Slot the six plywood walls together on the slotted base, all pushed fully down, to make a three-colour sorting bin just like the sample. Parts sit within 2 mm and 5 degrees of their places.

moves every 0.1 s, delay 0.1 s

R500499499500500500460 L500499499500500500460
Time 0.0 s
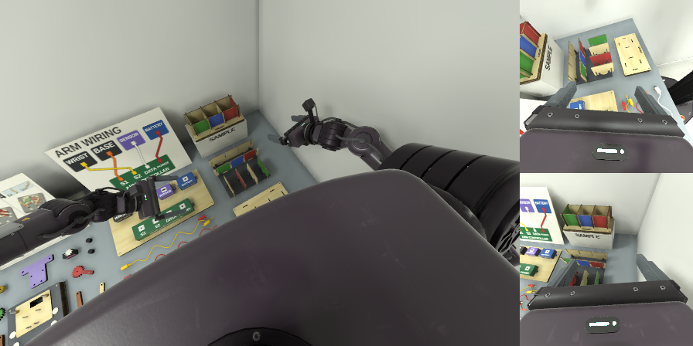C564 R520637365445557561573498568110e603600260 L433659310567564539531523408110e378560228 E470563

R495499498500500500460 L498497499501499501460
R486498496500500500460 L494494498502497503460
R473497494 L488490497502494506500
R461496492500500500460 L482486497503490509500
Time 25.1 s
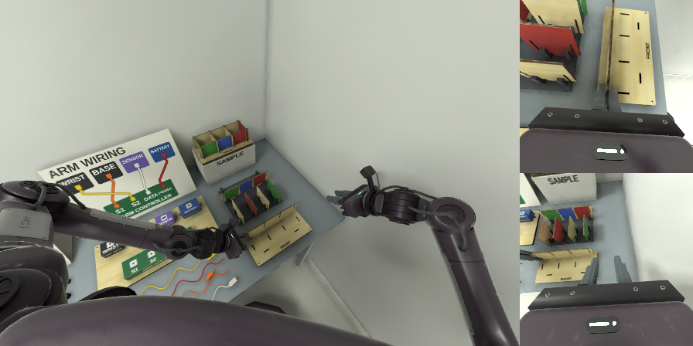C550 R562637341462571559584500554029e600614231 L492681322556574536554500416004e395579295 E511550

hold
L500500499
L500502500
L500503500
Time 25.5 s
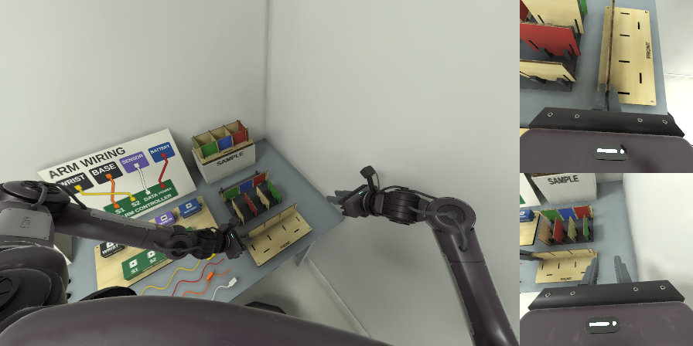C550 R562637341462571559584500554029e600614231 L492682322556574536554500416004e395579295 E511550

L500503500
hold
hold
L500503500500501500525
hold
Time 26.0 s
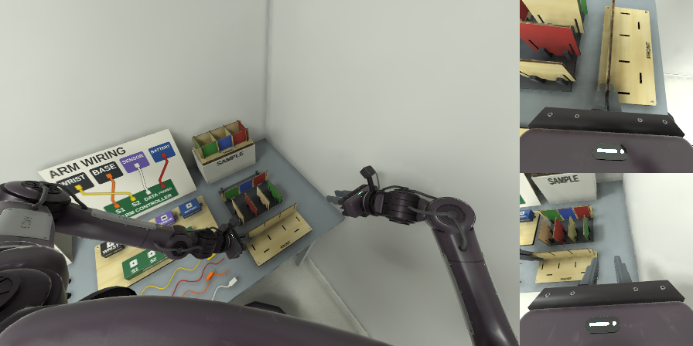C550 R562637341462571559584500554029e600614231 L492682322556574536554500416004e395579296 E511550

hold
hold
hold
hold
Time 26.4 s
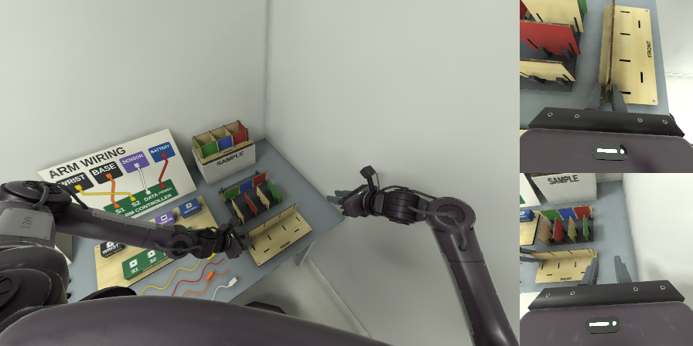C550 R562637341462571559584500554029e600614231 L492683322556574536553500415025e395579295 E511550

hold
hold
hold
hold
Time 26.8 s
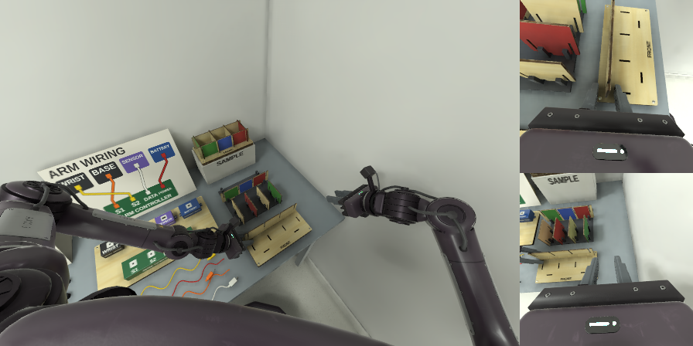C550 R562637341462571559584500554029e600614231 L492682322557574536553500415029e395580295 E511550

L500490499
L500478499e493487499
L500465500e489480497
L500458500
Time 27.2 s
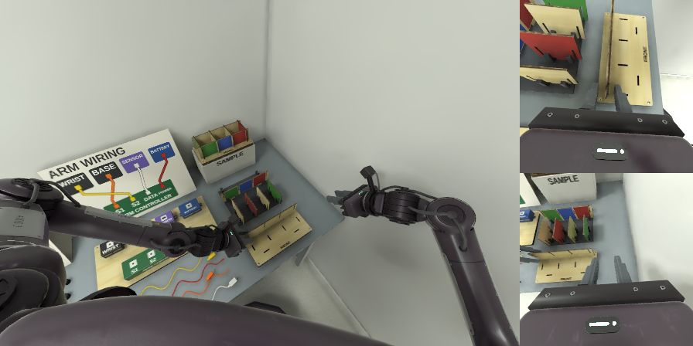C551 R562638341462571559584500554029e600614230 L492676322557574536553500415029e393577295 E511550

L499461504
L498469510
L496482520
L495493529
